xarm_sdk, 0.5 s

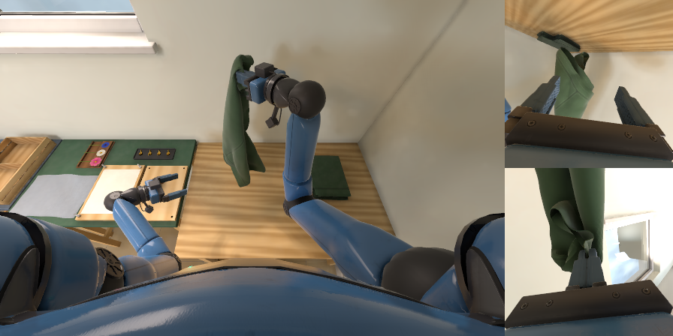R 584 29 1477, 75 63 -21, -64 77 0, 4. L 459 322 1064, 51 -78 -37, 81 58 -11, 94. Base. Head 0 57. Camera 100 0 1757, 54 0 -84, 0 -100 0
right.set_servo_cartesian([584.4, 29.0, 1476.6, 179.2, 77.9, -140.9])
right.set_gripper_position(39)
left.set_servo_cartesian([458.9, 322.1, 1064.4, -163.8, 67.3, 140.8])
left.set_gripper_position(850)
base.move(0.0, 0.0, 0.0)
head.move(0.1, 57.4)

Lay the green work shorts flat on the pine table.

right.set_servo_cartesian([584.2, 28.9, 1477.3, 179.1, 78.1, -140.9])
right.set_gripper_position(0)
left.set_servo_cartesian([474.3, 247.9, 1027.1, -118.0, 68.4, 178.2])
